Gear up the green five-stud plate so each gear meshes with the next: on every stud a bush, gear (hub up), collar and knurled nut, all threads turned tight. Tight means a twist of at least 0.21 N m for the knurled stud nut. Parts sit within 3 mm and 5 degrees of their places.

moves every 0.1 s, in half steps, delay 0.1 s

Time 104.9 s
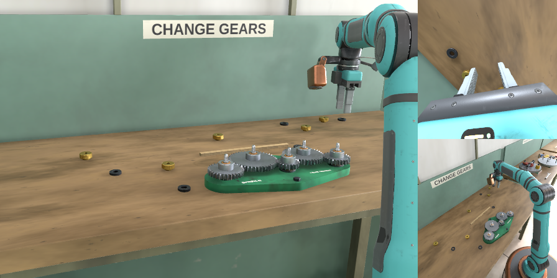C516 R612587612499600500517500401047

R530526598503478499500
R521524566
R513520539
R505514519
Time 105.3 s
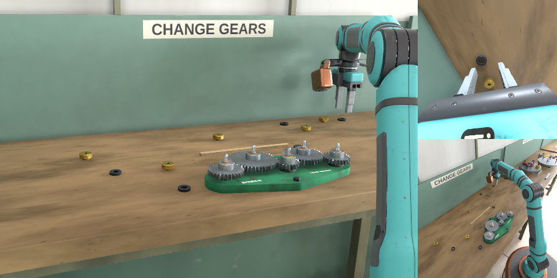C516 R617592630500600500532500405047

R502506507500500500500
hold
R501498498
hold
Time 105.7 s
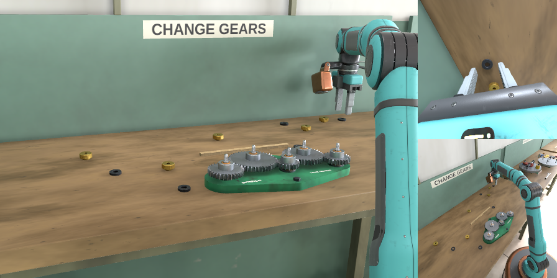C516 R618594633500600500532500405047

hold
R499504497
R499512497
R499524497
R499530497
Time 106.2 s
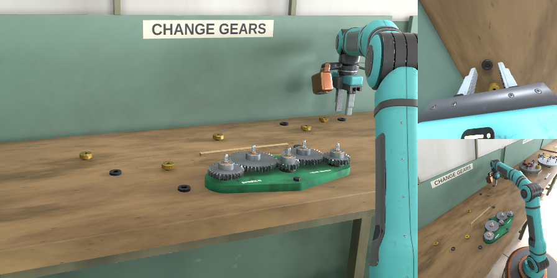C516 R618595632500600500532500405047

R499528497
R499522497
R499512497
hold
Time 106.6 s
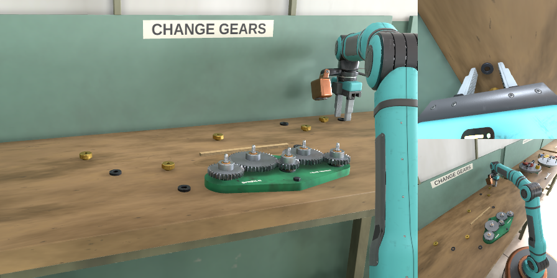C516 R618600632500600500532500405047

hold
R499498497500500500460
R499496497500500500460
R499496497500500500460
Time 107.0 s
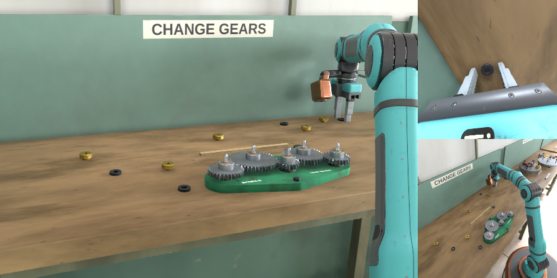C516 R618601633500600500532500405042

R499496497500500500490
R499496497500500500490
R501496498500500500490
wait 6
R497496497
hold
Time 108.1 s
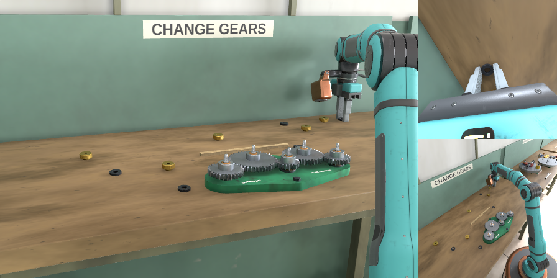C516 R618601633500600500532500405026

hold
hold
hold
R499480497
R498464493502502501500
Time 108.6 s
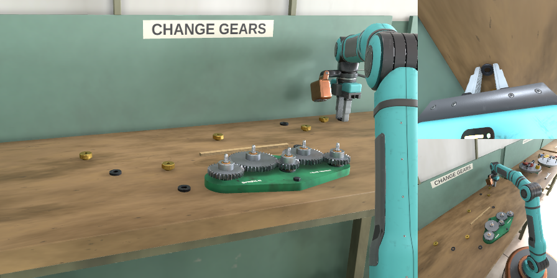C516 R617601632500600500532500405026

R491438473502514501500
R483424446500528500500
R471428405500540500500
R460444371500548500500
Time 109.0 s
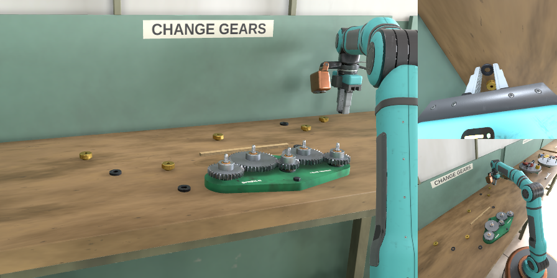C516 R616592628500600500523500403026

R452462348500552500500
R450474337500552500500
R449480334500554500500
R450482332500554500500
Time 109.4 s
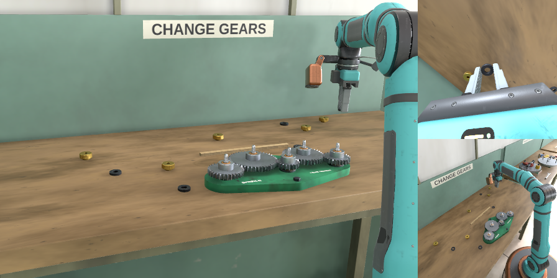C516 R609586605500600500496500400026

R448482331500554500500
R447484333499554502500
R447484333499554502500
R449484334499554502500
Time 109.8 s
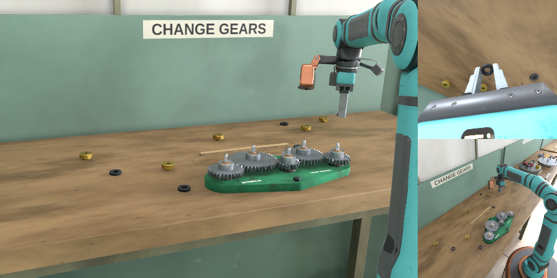C516 R600583575500600501462501407026

R448482331498554499500
R448482331498554499500
R448482331500554500500
R449484334499554502500
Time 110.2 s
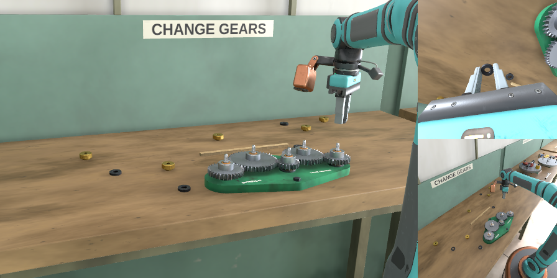C516 R592581549501600500437501423026

R450484337499554502500
R452486344499550502500
R458492361500540500500
R466498384500528500500
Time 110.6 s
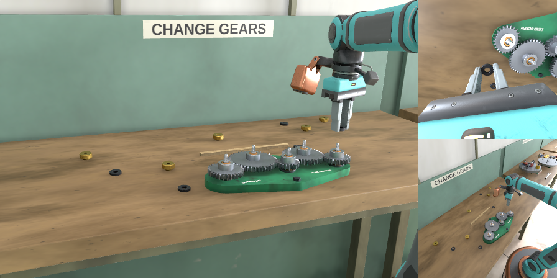C516 R584579524500600501418501443026

R476506418
R484510447499508502500
R492510471
hold
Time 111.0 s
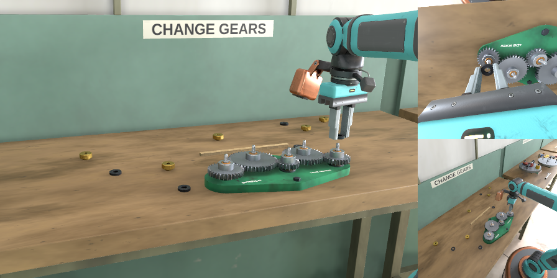C516 R581580514500600501414500449026

hold
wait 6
R503506499
R503514499
R503524499
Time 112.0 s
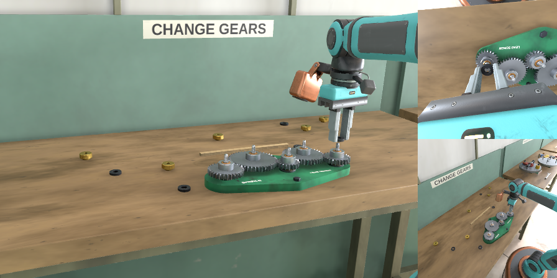C516 R581581513500600500414500449026

R503530499
R501528498
R501524498
hold
